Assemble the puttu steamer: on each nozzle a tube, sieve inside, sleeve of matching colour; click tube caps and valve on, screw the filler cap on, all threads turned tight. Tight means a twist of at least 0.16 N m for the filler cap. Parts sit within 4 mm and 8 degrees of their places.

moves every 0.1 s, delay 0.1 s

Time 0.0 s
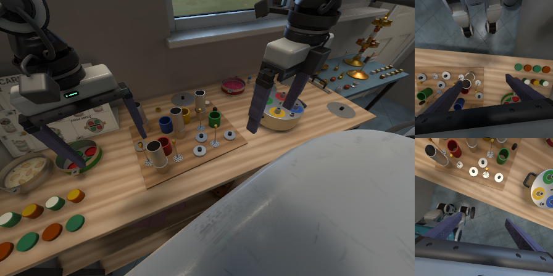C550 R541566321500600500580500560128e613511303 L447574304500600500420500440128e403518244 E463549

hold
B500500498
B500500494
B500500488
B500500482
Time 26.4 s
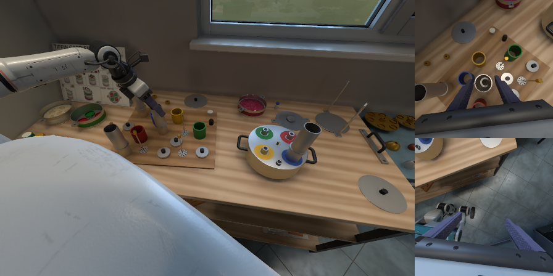C549 R601565217500600500581500441128e604510143 L450605379526593526571500430064e385537304 E536549

L500500500
hold
hold
hold
L500491500
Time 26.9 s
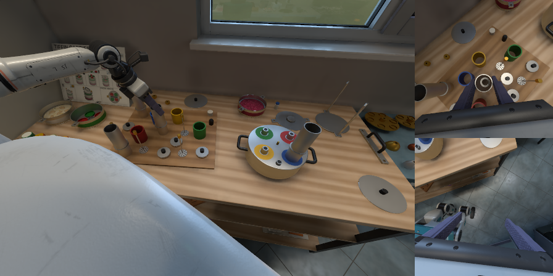C549 R601565217500600500581500441128e604510143 L450605379526593526571500430047e385537304 E536549

L500480500
L503463500
L506452499
L513448498
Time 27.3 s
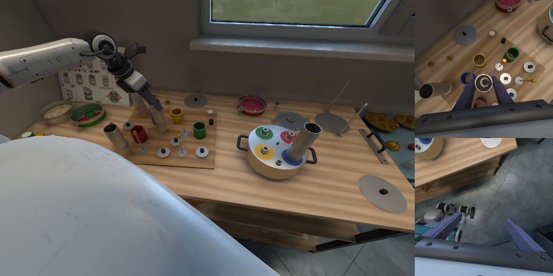C549 R601565217500600500581500441128e604510143 L450596379526593526571500430047e385537304 E536549

L521450496
L532457494500499500500
L542467493e520487523
L549479492e522483523
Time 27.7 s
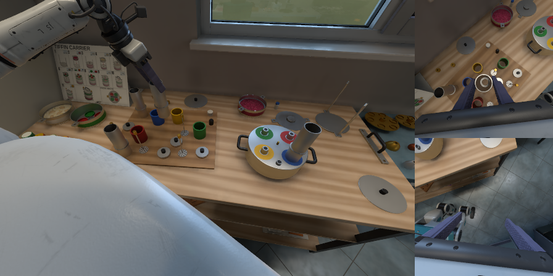C549 R601565217500600500581500441128e604510143 L459575377526593526571500430047e390534310 E536549

L552489491501499499500e525483522
L554496490
L554498490500499500500
L555500489
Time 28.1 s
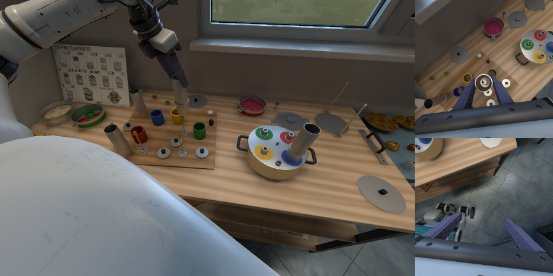C549 R601566217500600500580500441128e604511143 L485569373526593527573500431047e405526324 E536549

L555501490
L554501490500499499500
L554500490
L554500490e545488514
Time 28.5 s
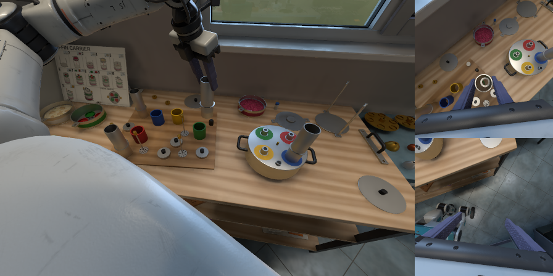C549 R601566217500600500580500441128e604511143 L509570368525593527574500432047e423521332 E536549

L554501490501499500500e547488511
L554501490e548490508
L554501490e550493505
L554502490500499499500e550494501
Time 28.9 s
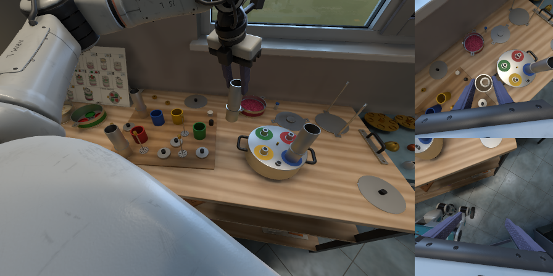C549 R601566217500600500581500441128e604511143 L533571363524593528574500433047e445517336 E536549

L554503490
L554503490
L554502490501499499500
L550503490
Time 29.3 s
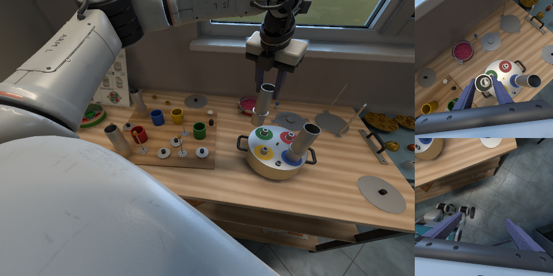C549 R601566217500600500581500441128e604511143 L557572359524593528575500434047e469516333 E536549

L544504492
L531503495
L518502497
L508500499
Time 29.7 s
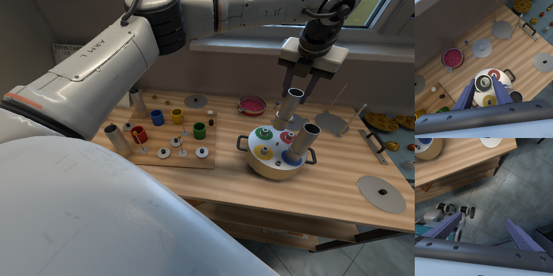C549 R601566217500600500581500441128e604511143 L573573356524593528576500435047e482517329 E536549

hold
hold
hold
hold
L506500499
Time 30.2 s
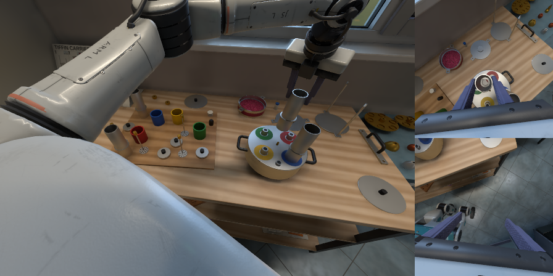C549 R601566217500600500581500441128e604511143 L575574355525593528576500435047e484517328 E536549

L513501497
L520505495
L523508495
L517512496
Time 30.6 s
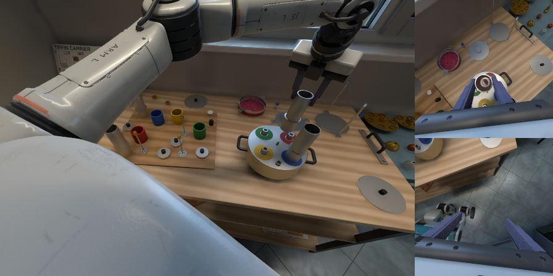C549 R601566217500600500581500441128e604511143 L581575354524593528576500435047e492519323 E536549

L509514498
L503513500
L501512500
L501513500
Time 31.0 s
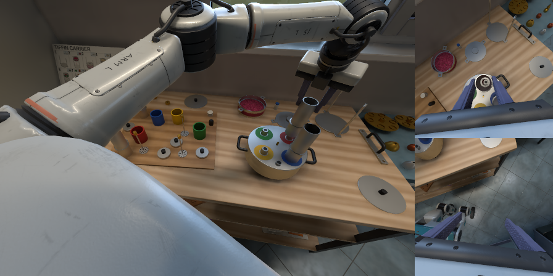C549 R601566217500600500581500441128e604511143 L585580353525593528576500435047e494522322 E536549

L500513500
L499511500
L499507500
L499503500
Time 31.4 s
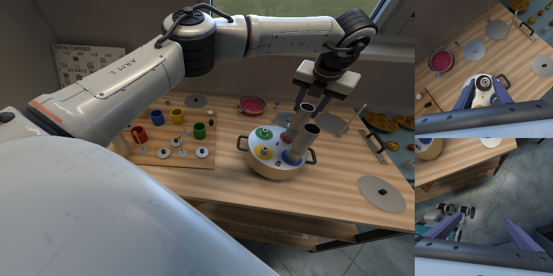C549 R601566217500600500581500441128e604511143 L585586353525593528576500435047e494525323 E536549

hold
hold
L500501500500500501513
hold
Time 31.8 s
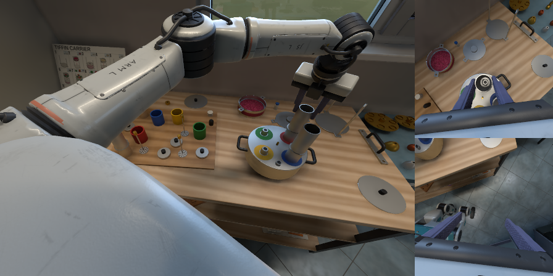C549 R601566217500600500581500441128e604511143 L585587353525593528576500435047e494525323 E536549

hold
L499501500500500500500
hold
hold
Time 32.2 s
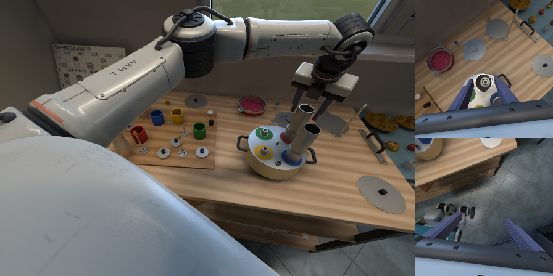C549 R601566217500600500581500441128e604511143 L585587353525593528576500435060e494525323 E536549

L501495500
L501487500
L500479500
L498474500
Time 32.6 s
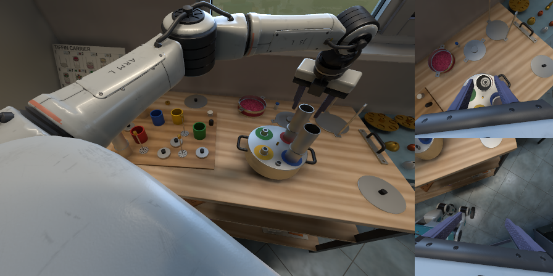C549 R601566217500600500581500441128e604511143 L585582353525593528576500435060e494522323 E536549

L490476500500500500504
L476484499500501500500
L462491499500502500500
L452495499500503500500
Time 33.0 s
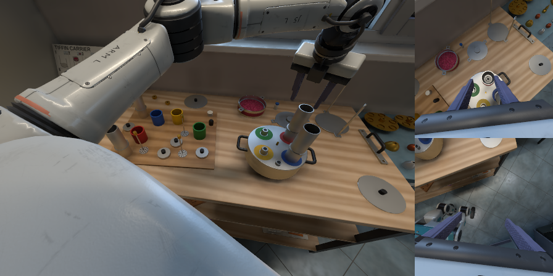C549 R601566217500600500581500441128e604511143 L575574353525592528575500433064e484518328 E536549

L448498498499503500500
L446500498499503501500e446496515
L446501498e446497510
L446502498499502501500
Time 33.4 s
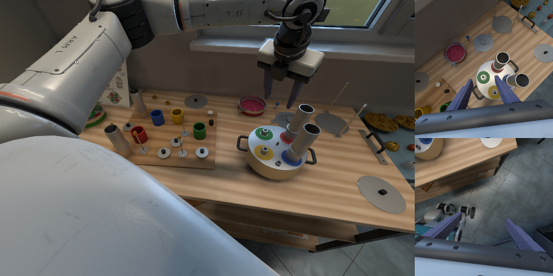C549 R601566217500600500581500441128e604511143 L552573352527592528572500430064e459516335 E536549

L445504498499503501500
L445503498499503501500
L446504498499503501500
L446504498500503501500
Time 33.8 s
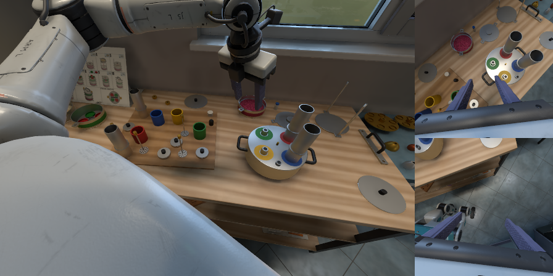C549 R601566217500600500581500441128e604511143 L528575351528593526569500427064e435519335 E536549

L446504498500503501500
L446504498499503501500
L446505499499503500500
L446505499499502500500
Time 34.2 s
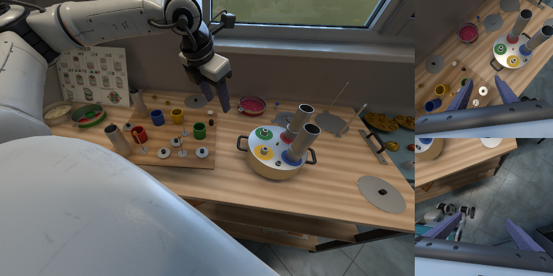C549 R601566217500600500581500441128e604511143 L505576351529592525565500424064e411526328 E536549

L446505498499502501500
L447505498500503501500
L447505498500503501500
L447505498500503501500
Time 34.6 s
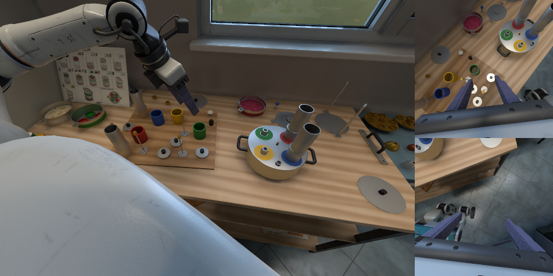C549 R601566217500600500581500441128e604511143 L481578350530592523562500422064e391534312 E536549

L447506498500503501500
L447506498499502501500e476522459
L447506499499502501500e480523460
L447507499500503500500
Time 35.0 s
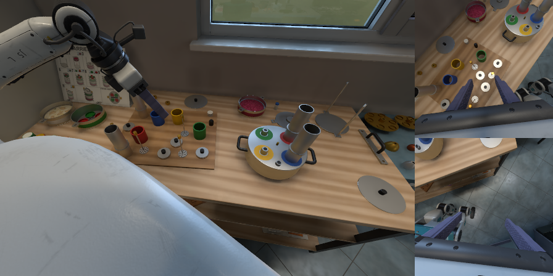C549 R601566217500600500581500441128e604511143 L458581350531592522559500419064e379543293 E536549

L446508498500503501500
L447508498500503501500
L448510499500503501500e494514467
L448512499500502501500e497513472
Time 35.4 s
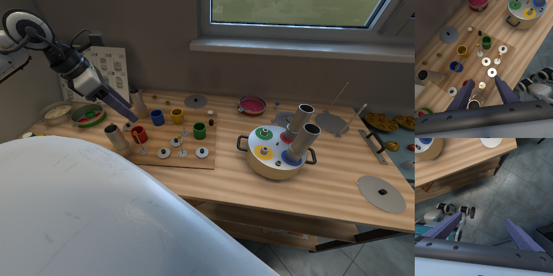C549 R601566217500600500581500441128e604511143 L437584349532592521555500417064e375548280 E536549

L453515498500502501500e498509475
L461517498500502501500e499506481
L473517499e500504488
L487515500e500503492
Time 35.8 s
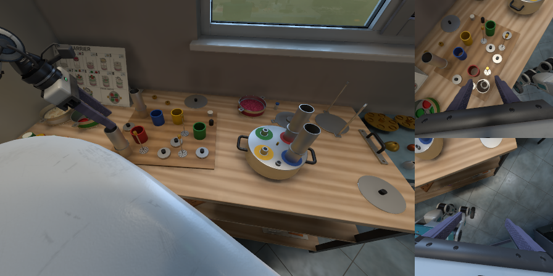C549 R601566217500600500581500441128e604511143 L417592348532593520553500415064e374553267 E536549

L497511500500500500500
hold
hold
hold
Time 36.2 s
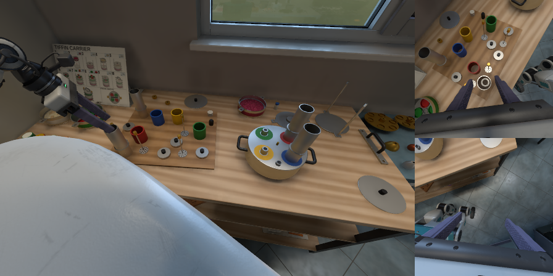C549 R601566217500600500581500441128e604511143 L416594348532593520553500415064e374553266 E536549

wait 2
L500507501
L500514501
L499520501
L499522500e501505495
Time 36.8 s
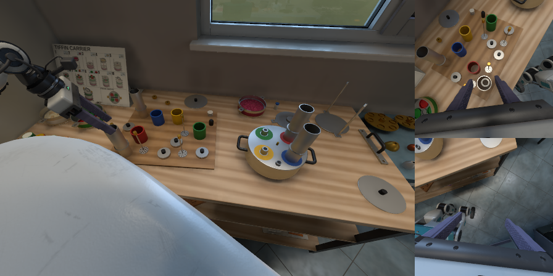C549 R601566217500600500581500441128e604511143 L416598349532593520553500415064e374554265 E536549

L500518500e501505497
L500511500e501503499
hold
hold
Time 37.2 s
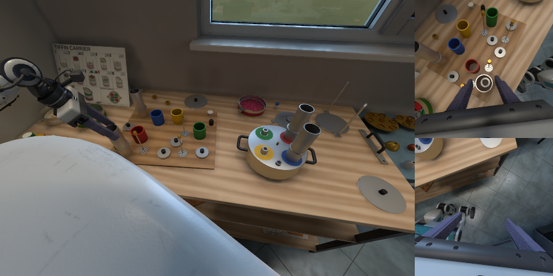C549 R601566217500600500580500441128e604511143 L416605349532593520553500415064e374555264 E536549

hold
L501500500500500500473
hold
hold
hold
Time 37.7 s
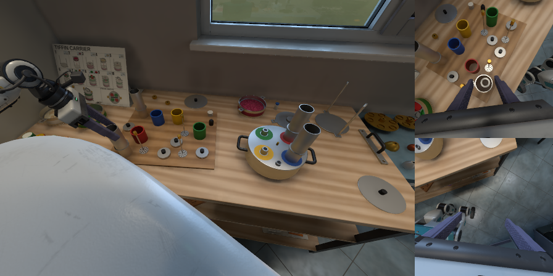C549 R601566217500600500581500441128e604511143 L416605349532593520553500415047e374555264 E536549

hold
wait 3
L500492500
L500481500
L501466500e499494508
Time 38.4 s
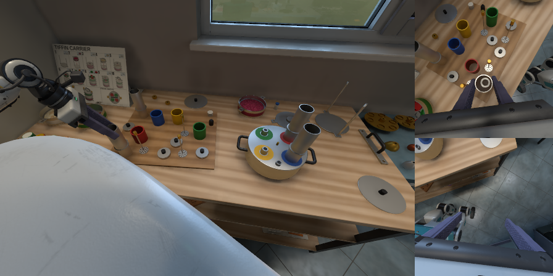C549 R601566217500600500581500441128e604511143 L416603348532593520553500415047e374554264 E536549

L502453500e499493512
L507448500e500491519
L513449499e501490523
L523454498500500500500e501489523
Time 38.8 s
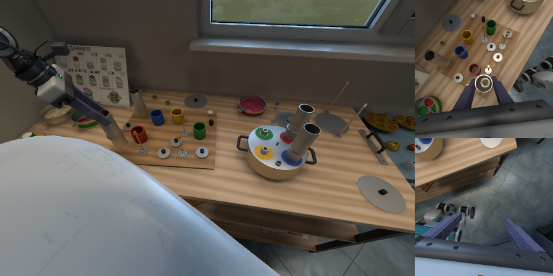C549 R601566217500600500581500441128e604511143 L418583348532593520553500415047e374550272 E536549

L532460497e501480523
L542471497
L549481496500499500500
L552491496
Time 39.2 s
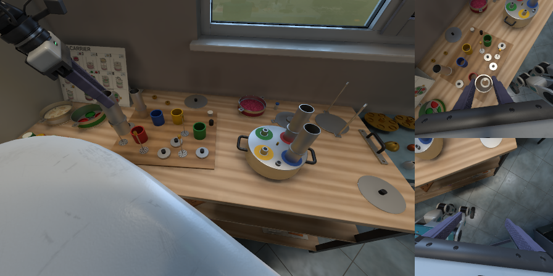C549 R601566217500600500581500441128e604511143 L431568347531593520553500415047e375544280 E536549

L553498495
L553500495
L553501496500499499500
L553502496
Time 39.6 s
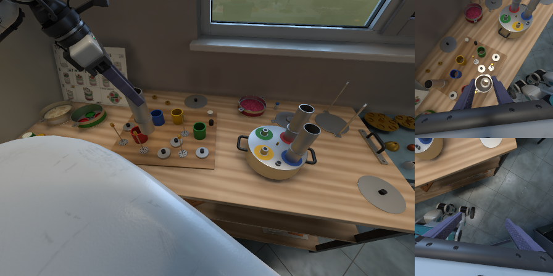C549 R601566217500600500581500441128e604511143 L457566345531593520554500416047e381537297 E536549

L553502495500499499500
L553502495
L553502496
L553502496500499500500
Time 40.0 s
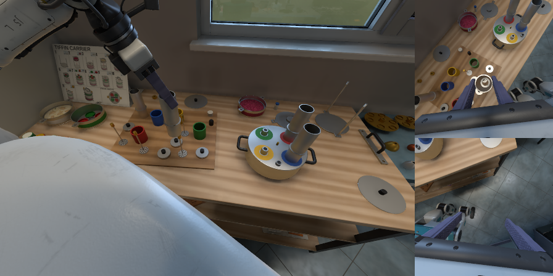C549 R601566217500600500581500441128e604511143 L480567343531593520555500417047e394532315 E536549

L553503495e542486535
L553503495
L553502495501499499500
L553504495
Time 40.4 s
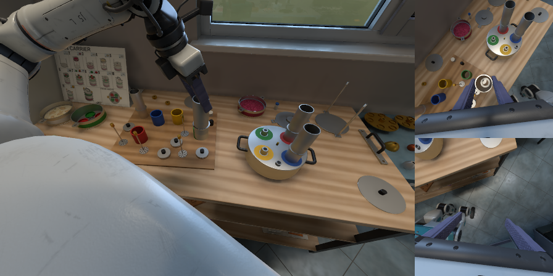C549 R601567217500600500581500441128e604511143 L504569340530593521556500417047e415527330 E536549

L553504496
L553504496500499499500e551493515
L552505495e550491510
L548505496
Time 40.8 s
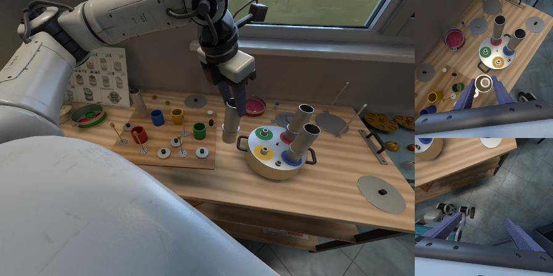C549 R601566217500600500581500441128e604511143 L528571338530593521558500418047e438524337 E536549

L541504497
L529504498
L518503499
L508501500
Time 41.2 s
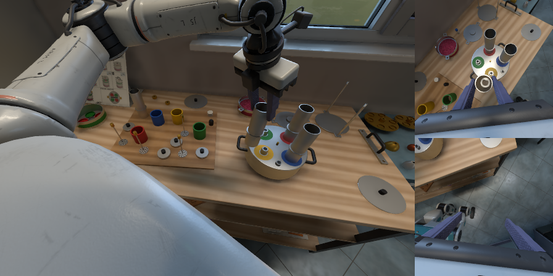C549 R601566217500600500581500441128e604511143 L544573337530593521557500418047e451523337 E536549

hold
hold
hold
hold
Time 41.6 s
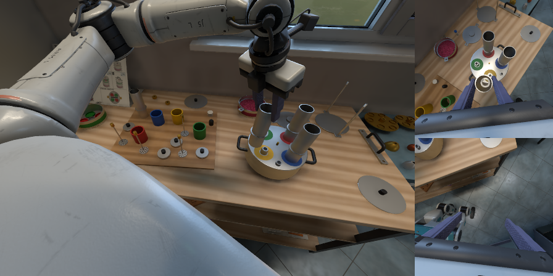C549 R601566217500600500581500441128e604511143 L545573337531593521557500418047e452523337 E536549

L506500499
L513501498
L520505498
L523509498
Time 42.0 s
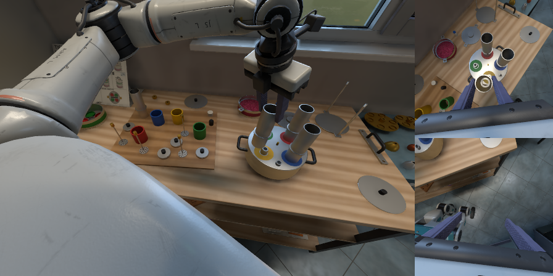C549 R601566217500600500581500441128e604511143 L550574336530593521557500418047e457523337 E536549

L517512498
L509514499
L503513500
L501512500
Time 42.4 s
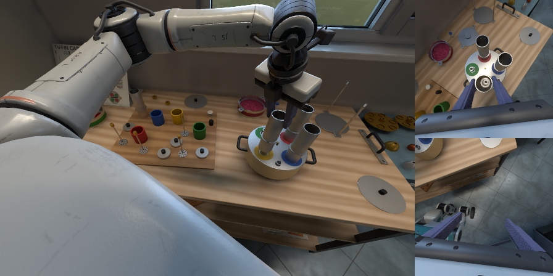C549 R601566217500600500581500441128e604511143 L555580336531593521557500418047e462526337 E536549

L500512499
L500513499
L500511500
L500507500
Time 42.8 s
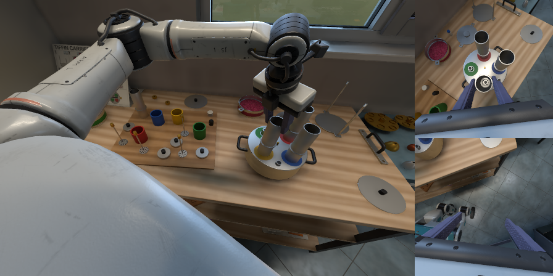C549 R601566217500600500581500441128e604511143 L555586335531593521557500418047e461529337 E536549

L500503500
L500501500
hold
hold
L500501500500500500513
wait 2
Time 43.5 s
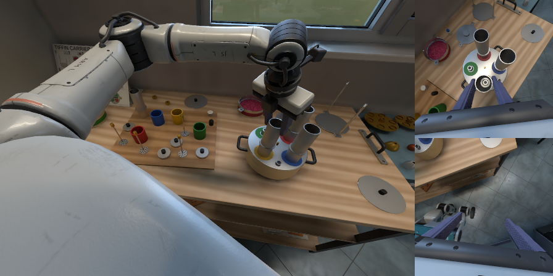C549 R601566217500600500581500441128e604511143 L555587335531593521557500418047e461529337 E536549

hold
hold
hold
L500495500
L500487500
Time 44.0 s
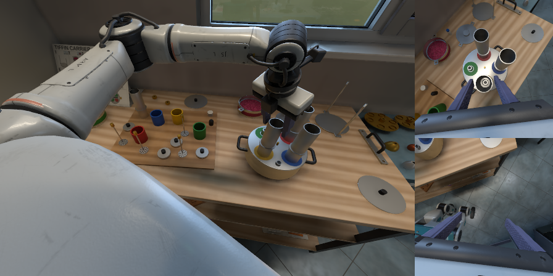C549 R601566217500600500581500441128e604511143 L555587335531593521557500418060e461529337 E536549

L499479500
L498475501
L492477505500500500504
L480485511
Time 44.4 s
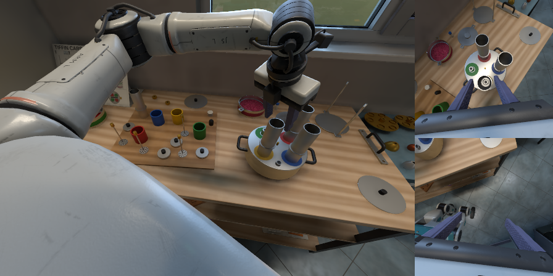C549 R601566217500600500581500441128e604511143 L555577336531593521557500418060e460525337 E536549

L468491517500499500500
L459495522e458499501
L454498525500499500500
L453500525
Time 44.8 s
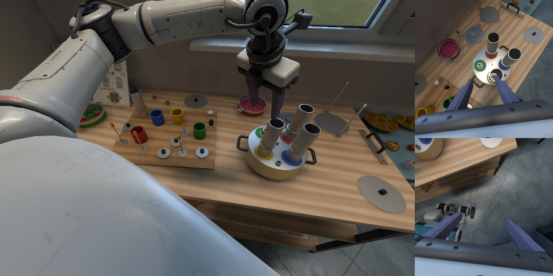C549 R601566217500600500581500441128e604511143 L540574344531593522558500419064e442525337 E536549

L453502525500499501500
L453503525
L453503525500499501500
L453503525
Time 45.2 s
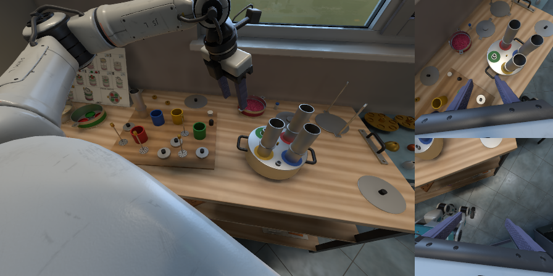C549 R601566217500600500581500441128e604511143 L519574355530593522559500419064e423528333 E536549

L453503525500499500500
L453503526500498500500
L453504526
L453505525
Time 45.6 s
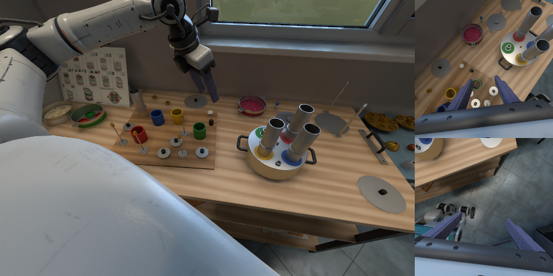C549 R601566217500600500581500441128e604511143 L498576367530592523561500420064e407532326 E536549

L453505525500499501500
L453504525
L454504525500499500500
L453505525500499500500
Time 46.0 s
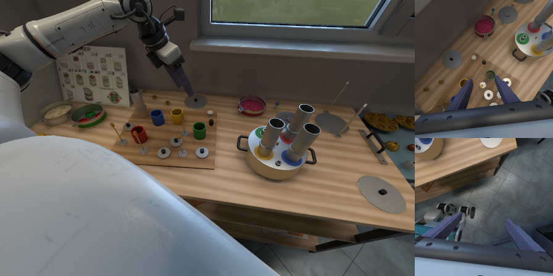C549 R601566217500600500581500441128e604511143 L477578378530593523561500421064e397534318 E536549

L453505525
L453505526500499501500
L454505525500498501500
L454505525
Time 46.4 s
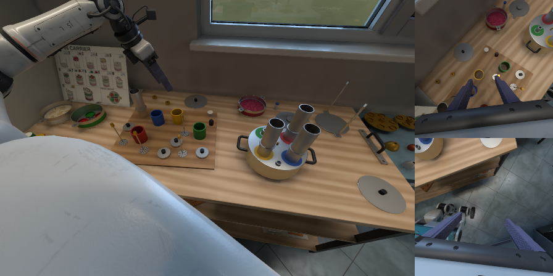C549 R601566217500600500581500441128e604511143 L459580388530593523562499421064e394534315 E536549

L453506525501499500500
L453507525
L454509525501499501500
L455512525
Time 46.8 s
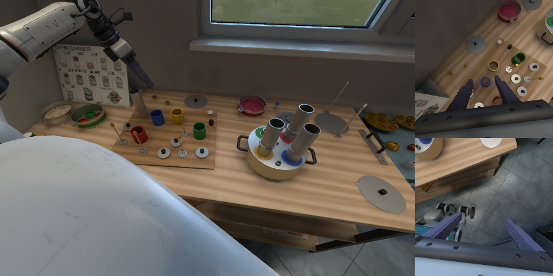C549 R601566217500600500581500441128e604511143 L435583400530593523563499423064e394535315 E536549

Re500500500 L460516522500499501500e509498509
L468520518
L479519512501499500500
L490518505
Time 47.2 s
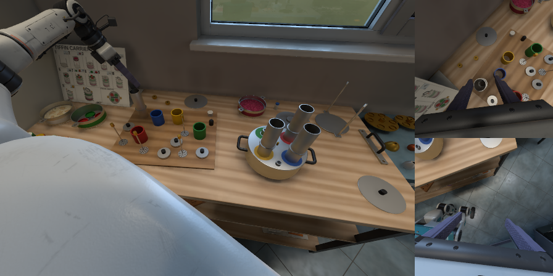C549 R601566217500600500581500441128e604511143 L420590409529593523564499423064e398535319 E536549

L496511502
hold
L500501500
hold
